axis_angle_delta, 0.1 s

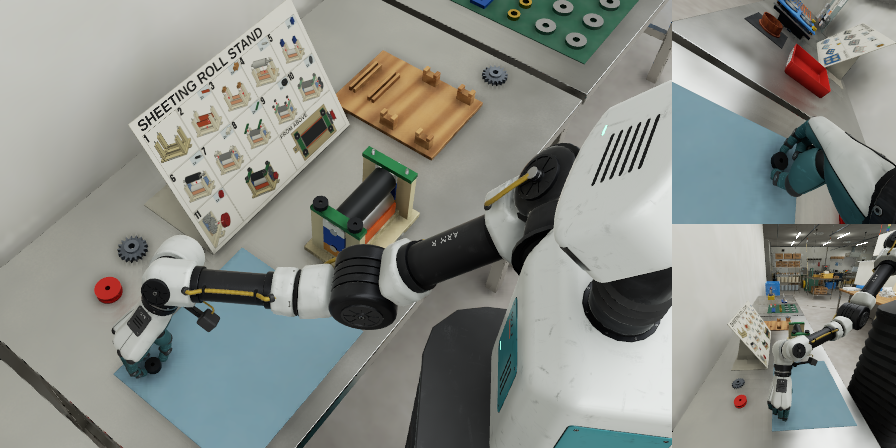R 590 -145 17, 0 0 -100, 65 76 0, 14, tips 15 26 124, 15 67 126, 6 43 74, -10 40 66, -21 39 59. Base. Camera 199 365 1233, 8 -57 -82, -99 -14 0

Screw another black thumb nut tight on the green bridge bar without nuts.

position: 0.0 0.0 0.0; rotation: -0.40 -0.34 -0.85 0.1; gripper: 0.0; thumb: 0.1 1.0 -0.3; index: 0.1 -1.0 -0.3; middle: 0.0 0.0 -0.3; ring: 0.0 0.0 -0.3; little: 0.0 0.0 -0.3
base: 0.0 0.0 0.0
